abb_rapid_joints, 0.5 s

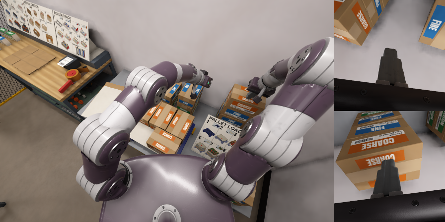R joints 35 26 0 108 13 33 -19, 441 -421 398, 27 -4 -96, 42 90 8, 0. L joints -36 28 40 58 59 20 -51, 529 -229 389, 36 -63 -69, 65 70 -29, 0. Torso joints 782. Base. Head 0 58. Camera 11 -2 944, 53 0 -85, 0 -100 0
T_ROB_R: MoveAbsJ [34.7,25.8,-0.3,108.3,12.7,32.5,-19.0], vmax, fine, tool0;
T_ROB_R: g_MoveTo 0.0;
T_ROB_L: MoveAbsJ [-35.6,28.1,39.7,57.7,59.4,20.2,-51.0], vmax, fine, tool0;
T_ROB_L: g_MoveTo 0.0;
Set_torso [782.3];
Set_base [0.0,0.0,0.0];
Set_head [0.0,58.1];

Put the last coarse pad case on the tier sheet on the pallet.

T_ROB_R: MoveAbsJ [47.6,37.8,-3.4,89.7,14.5,43.9,-32.0], vmax, fine, tool0;
T_ROB_L: MoveAbsJ [-43.7,50.3,17.6,48.7,42.9,22.1,-27.3], vmax, fine, tool0;
Set_head [-0.2,58.0];
